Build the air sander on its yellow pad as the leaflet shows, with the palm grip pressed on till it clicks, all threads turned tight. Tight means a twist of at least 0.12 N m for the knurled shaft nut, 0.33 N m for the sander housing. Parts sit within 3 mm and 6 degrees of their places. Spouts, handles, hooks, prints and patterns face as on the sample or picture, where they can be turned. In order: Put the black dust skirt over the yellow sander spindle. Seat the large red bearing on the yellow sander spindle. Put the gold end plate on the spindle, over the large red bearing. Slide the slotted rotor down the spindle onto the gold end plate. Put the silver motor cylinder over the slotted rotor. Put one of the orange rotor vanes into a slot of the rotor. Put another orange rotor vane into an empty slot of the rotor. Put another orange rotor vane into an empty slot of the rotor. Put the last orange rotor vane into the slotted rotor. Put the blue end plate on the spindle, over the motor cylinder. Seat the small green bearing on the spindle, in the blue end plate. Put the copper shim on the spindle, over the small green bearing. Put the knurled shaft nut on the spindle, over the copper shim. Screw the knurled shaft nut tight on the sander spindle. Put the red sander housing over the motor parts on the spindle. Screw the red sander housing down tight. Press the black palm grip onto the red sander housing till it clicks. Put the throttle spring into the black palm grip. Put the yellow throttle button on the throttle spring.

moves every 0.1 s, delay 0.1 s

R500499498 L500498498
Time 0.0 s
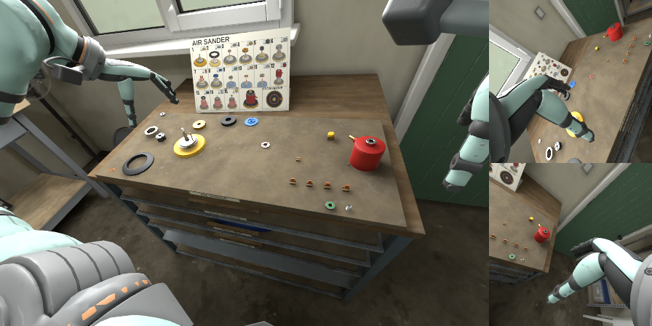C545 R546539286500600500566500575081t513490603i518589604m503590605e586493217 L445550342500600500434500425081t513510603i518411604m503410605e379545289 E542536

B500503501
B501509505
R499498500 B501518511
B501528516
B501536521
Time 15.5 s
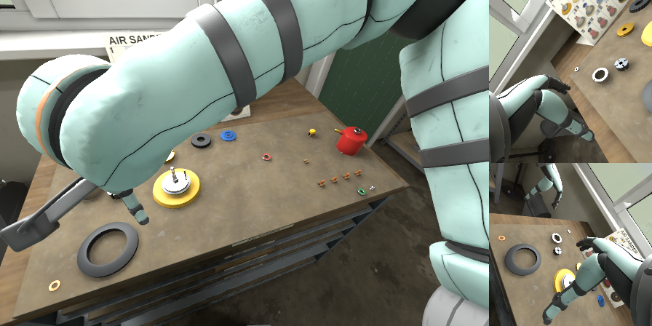C548 R458570292500600501425500566081t512473593i518607593m503607594e541504307 L401582293500600500528500404081t513510603i518411604m503410605e374528205 E479536

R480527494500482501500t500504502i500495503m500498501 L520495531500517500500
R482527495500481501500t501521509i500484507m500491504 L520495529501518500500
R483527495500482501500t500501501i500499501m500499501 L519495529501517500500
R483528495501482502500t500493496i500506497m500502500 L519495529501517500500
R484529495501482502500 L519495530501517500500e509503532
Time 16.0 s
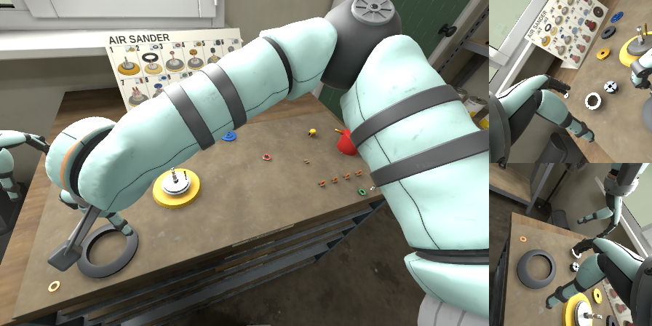C548 R446586289500600500407499538081t513486600i518595599m503601597e532521313 L411581310500600500497500400081t513510603i518411604m503410605e375530222 E479536

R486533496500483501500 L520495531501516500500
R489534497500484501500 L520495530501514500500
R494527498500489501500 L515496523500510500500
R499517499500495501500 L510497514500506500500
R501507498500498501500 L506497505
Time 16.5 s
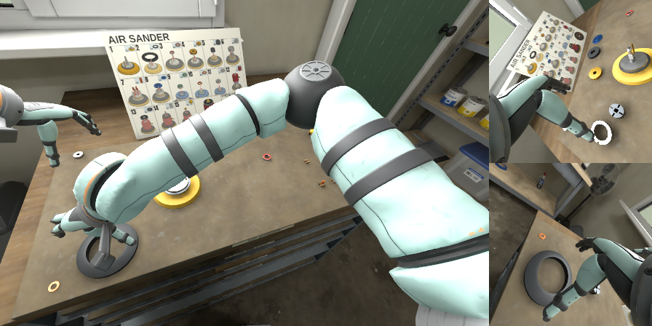C548 R439603288498600500400498509081t513474594i518604594m503605596e527538315 L421579326500600499470499405081t513510603i518411604m503410605e381532238 E479536

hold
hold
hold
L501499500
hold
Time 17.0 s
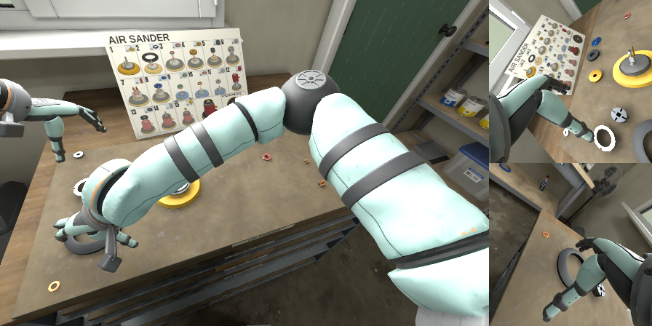C548 R439606287497600500400497507081t513474594i518604594m503605596e527540316 L422579328500600500467500405081t513510603i518411604m503410605e382533240 E479536

hold
hold
R498498502
R494497506
R488496511
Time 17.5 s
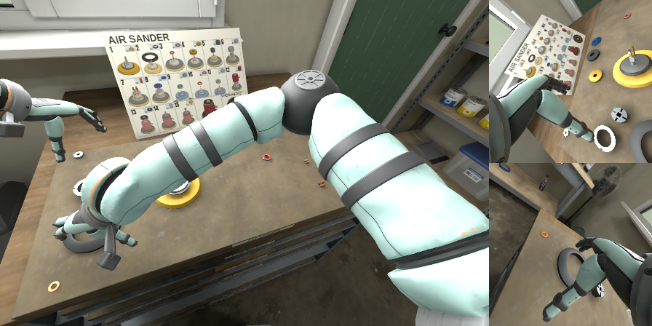C548 R438605288497600500400497507081t513474594i518604594m503605596e527540316 L422579328500600500467500405081t513510603i518411604m503410605e382533240 E479536

R483496515
R480497517
R481498517
R487499512
R493501507
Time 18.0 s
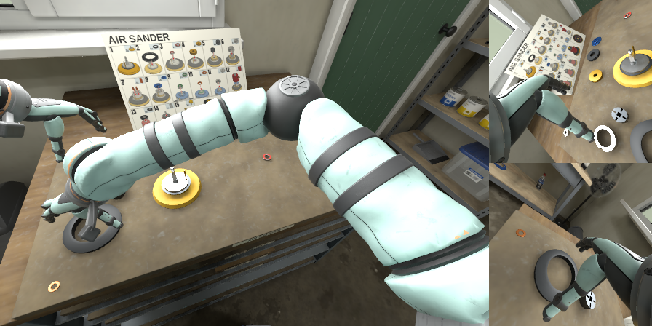C548 R428605297498600500400498507081t513474594i518604594m503605596e522541313 L422579328500600500468500405081t513510603i518411604m503410605e382533240 E479536

R498501502
hold
hold
hold
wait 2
R501506500
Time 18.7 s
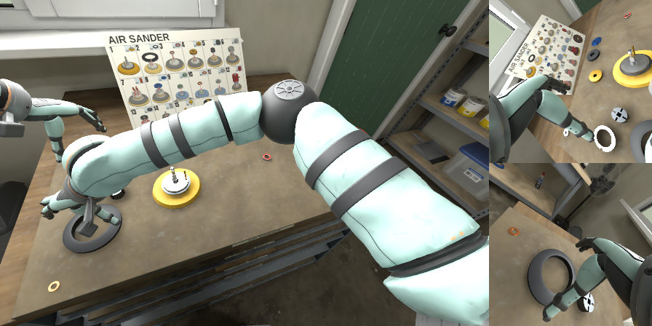C548 R426605298497600500400497507081t513474594i518604594m503605596e520542313 L422579328500600500467500405081t513510603i518411604m503410605e382533240 E479536

R501514500
R501518499
R501518499
R501513499
R501507499
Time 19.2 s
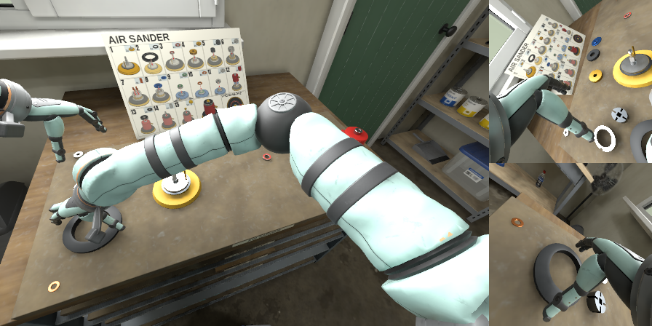C548 R426613298497600500400497507081t513474594i518604594m503605596e519548312 L422579328500600500468500405081t513510603i518411604m503410605e382533240 E479536

R501503499
hold
hold
Rt500503502i500498502m500498502
Rt500507505i500492506m500492506
R502499500t500509507i500496503m500498502
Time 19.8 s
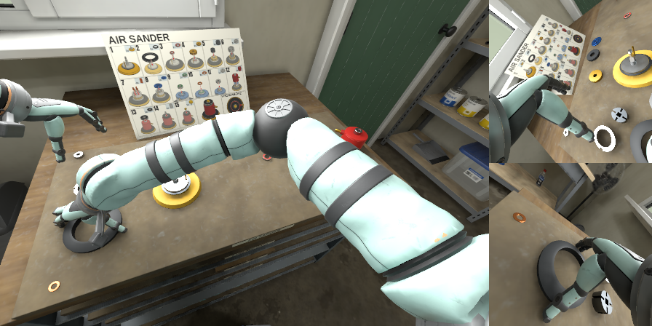C548 R426616298498600500400498507081t513474594i518604595m503605596e519550312 L422579328500600500468500405081t513510603i518411604m503410605e382533240 E479536

Rt500505503m500497501
Rt500507503i500498500m500496500
R501500499t500508503i500497501m500496501e498499499
R501499499
hold
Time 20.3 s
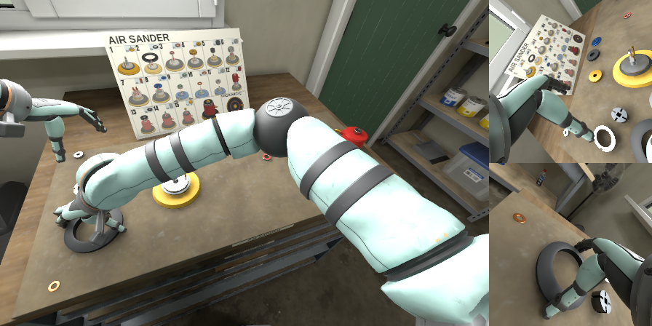C548 R426615299498600500400498507081t513476596i518599598m503602597e519549312 L422579328500600500467500405081t513510603i518411604m503410605e382533240 E479536

Ri500498501
Ri500497501
Rt500506503
hold
hold
hold
Ri500497502
hold
hold
Rt501506503m500497502
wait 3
Rt500507503i499496502
hold
hold
R501499500
R501498500
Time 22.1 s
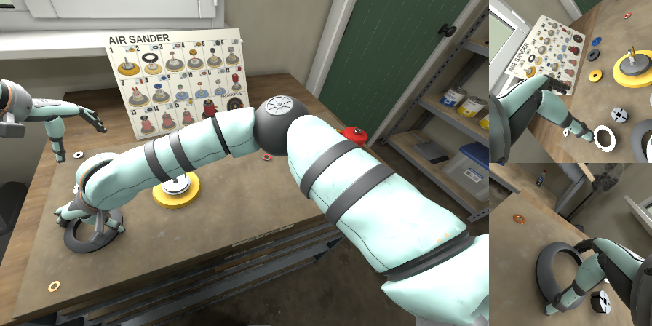C548 R426615299498600500400498507081t513479597i517598599m503600599e519548312 L422579328500600500468500405081t513510603i518411604m503410605e381533240 E479536

R501495500t500507503i500495502m500497501
R501492499
hold
R502496499
hold
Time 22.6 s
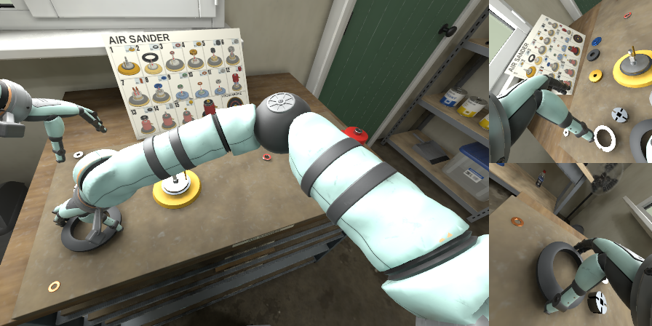C548 R426613298497600500400497507081t513480598i517598599m503598600e519547312 L422579328500600500468500405081t513510603i518411604m503410605e382533240 E479536

hold
R502492500
R504484501t500505502i500494503m500498501
R509474505
R517465510
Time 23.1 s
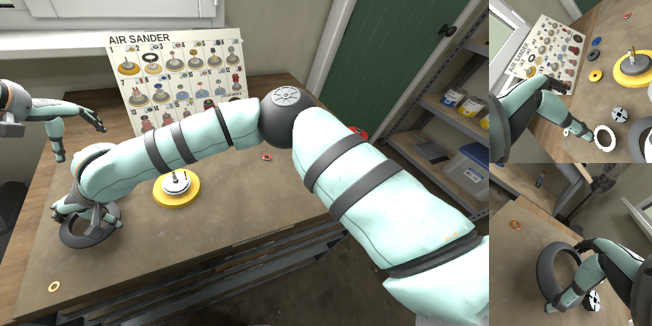C548 R427608299497600500400497507081t513480598i518599599m503598600e520545313 L422579328500600500468500405081t513510603i518411604m503410605e382533240 E479536

R526464517
R533469522
R538474526
R540480528
R541485529
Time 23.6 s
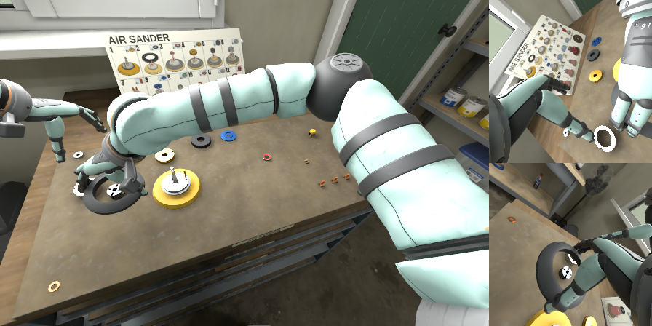C548 R443592311497600501400497507081t513480598i518598599m503598600e537535318 L422579328500600500467500405081t513510603i518411604m503410605e382533240 E479536

R542489530e541497504
R540495528
R536502524501500499500
R524509516
R512514508
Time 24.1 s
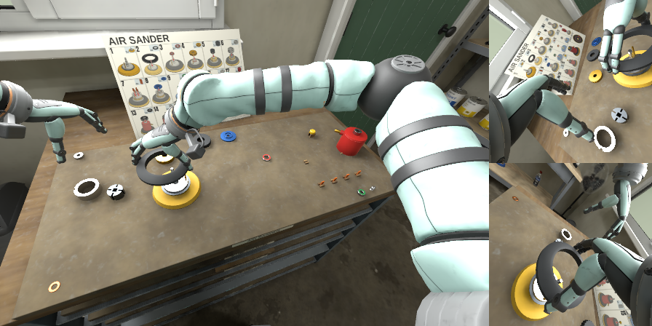C548 R463590326497600501400497507081t513480598i518598599m503598600e558534320 L422579328500600500467500405081t513510603i518411604m503410605e381533240 E479536

R504515503500500500500
R501513500
R501507498t500504502i500493502m500497501
hold
hold
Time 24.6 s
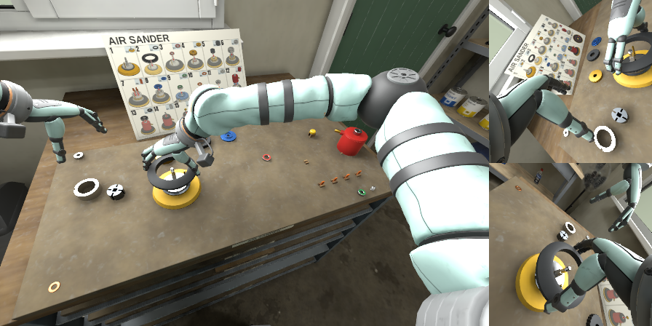C548 R465597327497600501400497507081t513480598i518598599m503597601e561539321 L422579328500600500468500405081t513510603i518411604m503410605e381533240 E479536

R500498499
hold
hold
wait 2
R500504499502500500500
R500510498503500500500
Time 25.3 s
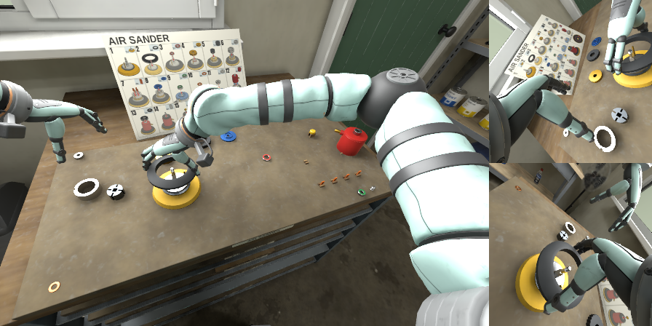C548 R464597327497600502400497507081t513480598i518598599m503597601e561539321 L422579328500600500468500405081t513510603i518411604m503410605e381533240 E479536

R500515498
R501517499
R501514500
R501510499
R501508498
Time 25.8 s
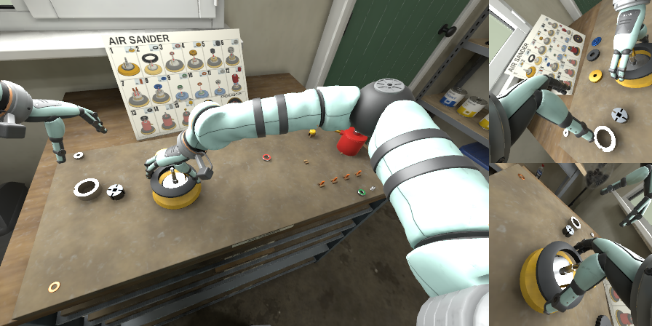C548 R464606328497600504400497507081t513480598i518598599m503597601e560543321 L422579328500600500468500405081t513510603i518411604m503410605e381533240 E479536

R501508498
R501508499
R501508499
R500506499
R500504499
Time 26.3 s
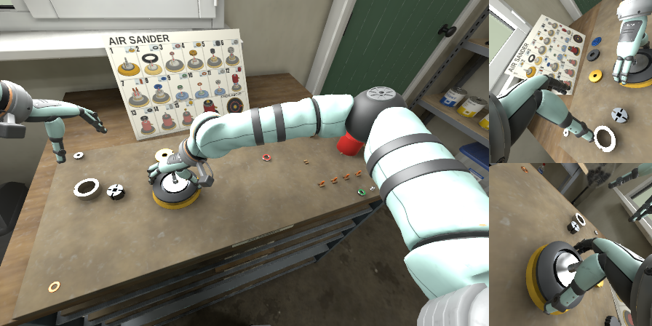C548 R464611327497600504400497507081t513480598i518598599m503597601e559547322 L422579328500600500468500405081t513510603i518411604m503410605e381533240 E479536

R501502499
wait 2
Rt500502501i500497501m500499500
R501499499t501500500i499500500m500500501
Rt500499499i500501499m500501499
Rt499498499i500501499m500502499 L501498499
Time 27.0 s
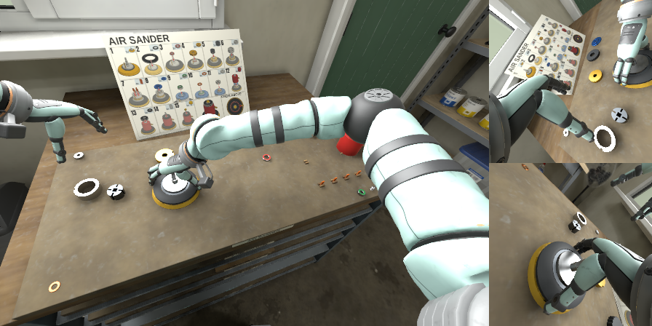C548 R464612327498600504400497507081t513479598i518598598m503598601e559547322 L422579328500600500468500405081t513510603i518411604m503410605e381533240 E479536

Rt499497498i500502499m500502498
R501498499t499497498i500503498m500503498
Rt500495496i500505496m500506495
Ri500504497m500506496
Ri500503498
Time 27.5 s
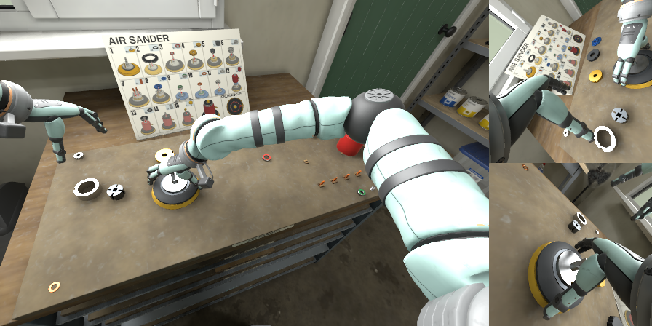C548 R464612327497600504400497507081t512475595i518602596m503602598e559548322 L422579328500600500468500405081t513510603i518411604m503410605e381533240 E479536

hold
hold
hold
R501488499
R501476499
R500464499e500477499
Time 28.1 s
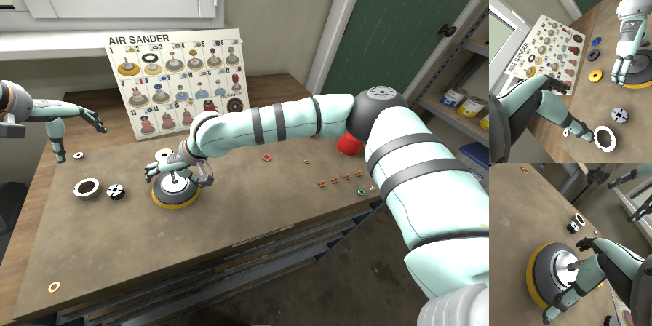C548 R464609327497600504400497507081t513472593i518605594m503606595e559546321 L422579328500600500468500405081t513510603i518411604m503410605e381533240 E479536

R500457498
R501461499
R501471499
R501485499
hold
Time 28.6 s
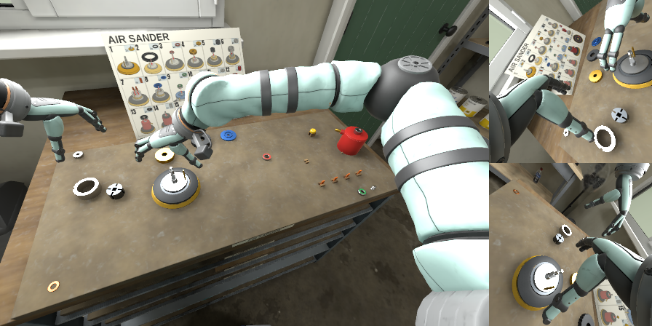C548 R464590327497600504400497507081t513472593i518605594m503606595e561534320 L422579328500600500468500405081t513510603i518411604m503410605e381533240 E479536

hold
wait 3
Rt500501501i500500501m500499500
Rt500504503i498496503m500487503
Rt502509507i497490508m500453498
Rt502513509i496486509m501440481
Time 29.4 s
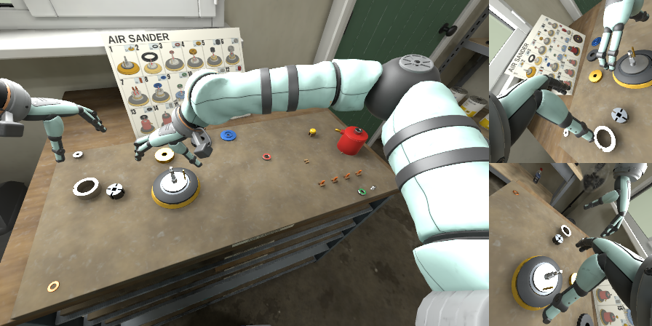C548 R464590327497600504400497507081t513473594i517604595m503602596e561534320 L422579328500600500468500405081t513510603i518411604m503410605e381533240 E479536

Rt501513507i497487507m502451468
Rt499509504m502476471
hold
Rm500498493
hold
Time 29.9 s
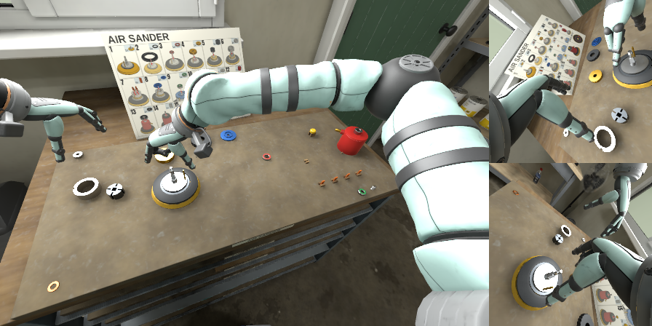C548 R464590327497600504400497507062t513489603i513589604m505537565e561534320 L422579328500600500467500405081t513510603i518411604m503410605e381533240 E479536

R504498501500501500500t500506501i500495501
R510498504500502499500t500509500i500490497
R520500509499504500500t500511495i500488492
R532500516498508500500t500513489i500490488
R542501521497511500500t500512488i500491489
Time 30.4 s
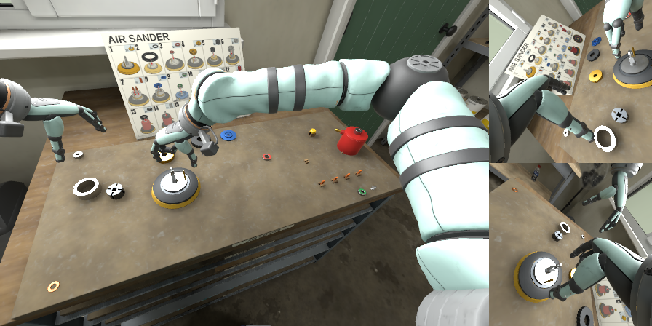C548 R469590330498600503401497511045t513499603i513576603m505537562e565534320 L422579328500600500467500405081t513510603i518411604m503410605e382533240 E479536

R547502523496513500500t500511491i500491494
R548503525496515500500t500501500i500499500
R548504525495517501500t499502500i500497498m500500498e533499487
R547505524495517501500t500502498i500498498m501500500
R547506524496517501500t500506497i501495498m500500499
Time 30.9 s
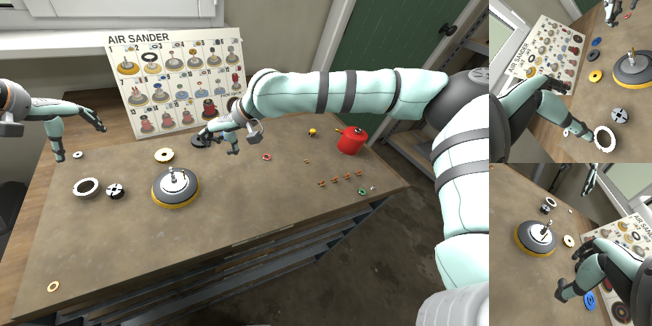C548 R493593343496600496407498537029t513510593i513567593m505537562e585534314 L422579328500600500467500405081t513510603i518411604m503410605e381533240 E479536

R547509524496516501500t501506497i501495499m500500497
R547511524496515501500m500500497
R543514522497514502500t500498500i500501500m500500502
R538519519498512501500t500498501i499503501
R528521514498509501500
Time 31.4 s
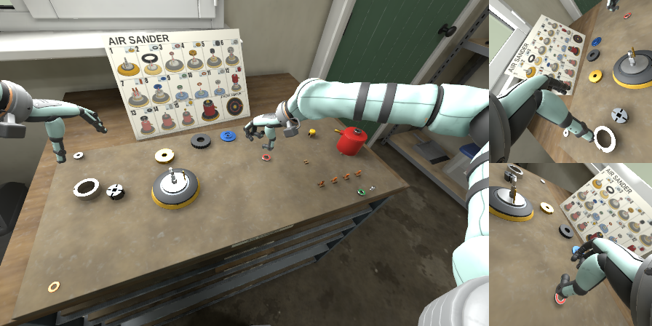C548 R519599357491599490422499563020t514517590i514561590m505537560e600537306 L422579328500600500467500405081t513510603i518411604m503410605e381533240 E479536

R514518506499505501500m500500501
R504511501500502500500
hold
hold
hold
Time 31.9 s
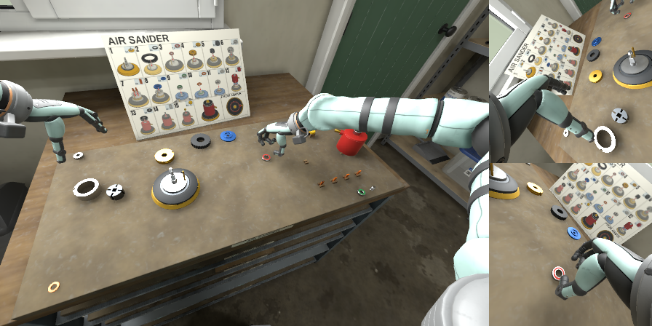C548 R527608361489599489428500570023t514515591i513564591m505537562e602540305 L422579328500600500468500405081t513510603i518411604m503410605e381533240 E479536

hold
hold
R498499498
hold
hold
hold
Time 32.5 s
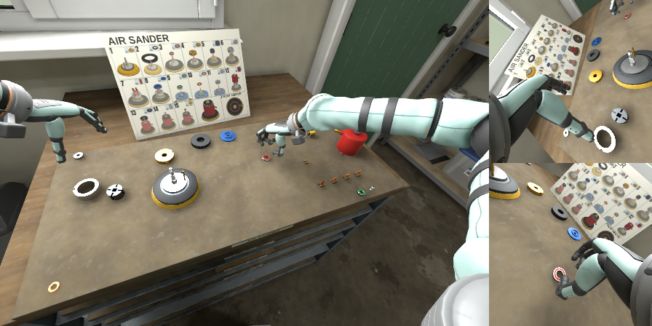C548 R526608361489599489428500570023t514515591i513564591m505537562e602540305 L422579328500600500468500405081t513510603i518411604m503410605e381533240 E479536

R500498499
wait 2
R500503499
R500508498e494502505
R500512498
R501514499
R501512499
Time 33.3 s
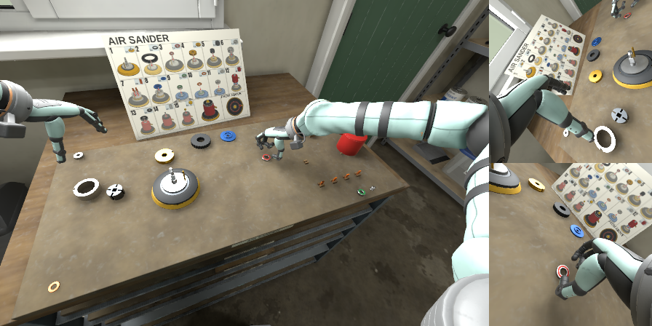C548 R526612360489599489428500569023t514515591i513564591m505537562e601540306 L422579328500600500468500405081t513510603i518411604m503410605e381533240 E479536

R500508498
hold
hold
hold
Rt501505500i501495500
R500499499i501490500
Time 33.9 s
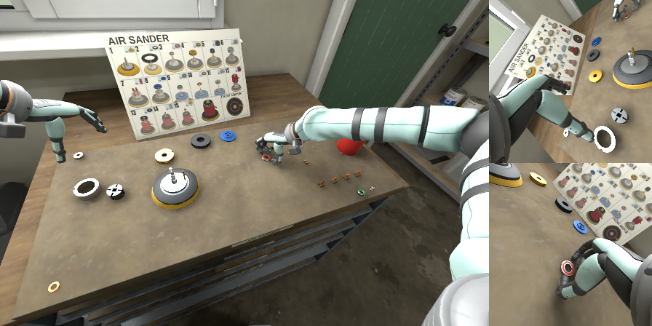C548 R526616360489599489428500569022t514515591i513563591m505537562e600542307 L422579328500600500468500405081t513510603i518411604m503410605e381533240 E479536

Ri500495500
Rt500502500i501495500
Rt500502500
Rt500502500i500497500
Rt500499499i500499499
